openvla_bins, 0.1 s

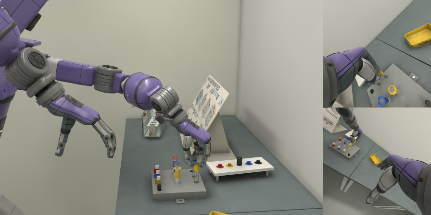R -176 99 792, 2 97 26, 100 -3 5, 96, tips 15 -12 123, 21 106 124, 4 106 125, -13 107 122. L 111 172 1069, 2 97 25, -98 -4 20, 4, tips 15 -32 124, 16 -59 125, 6 -43 73, -10 -41 65. Base. Camera 537, -2 -97 -26

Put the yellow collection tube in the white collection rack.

128 128 128 128 128 128 255 128 128 128 128 128 128 128 128 128 128 128 128 128 128 128 128 128 128 0 128 128 128 128 128 128 128 128 128 128 128 128 128 128 128
